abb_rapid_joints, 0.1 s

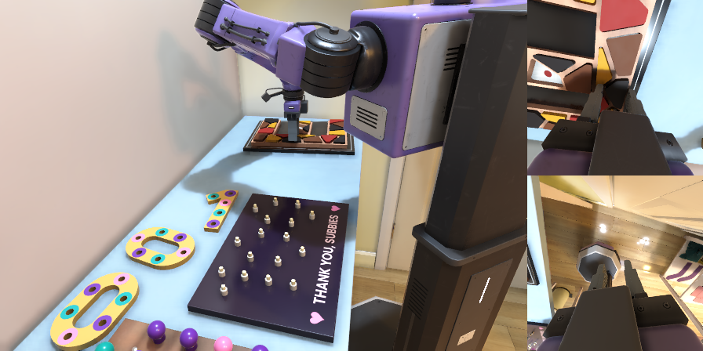R joints 163 0 -21 134 20 -35 -9, 353 -349 143, 0 0 -100, -21 -98 0, 33. L joints 108 30 52 103 -60 -70 -40, 477 117 49, 0 0 -100, -83 55 0, 43. Torso joints 741. Base. Camera -458 569 473, 82 -29 -49, -37 -93 -6
T_ROB_R: MoveAbsJ [163.1,0.1,-20.6,134.3,20.3,-34.9,-8.6], vmax, fine, tool0;
T_ROB_R: g_MoveTo 32.8;
T_ROB_L: MoveAbsJ [108.4,29.6,52.3,102.7,-59.7,-69.9,-39.5], vmax, fine, tool0;
T_ROB_L: g_MoveTo 43.0;
Set_torso [740.9];
Set_base [0.0,0.0,0.0];

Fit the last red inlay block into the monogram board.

T_ROB_L: MoveAbsJ [109.2,30.0,52.5,103.2,-58.9,-70.5,-39.4], vmax, fine, tool0;
T_ROB_L: g_MoveTo 53.0;
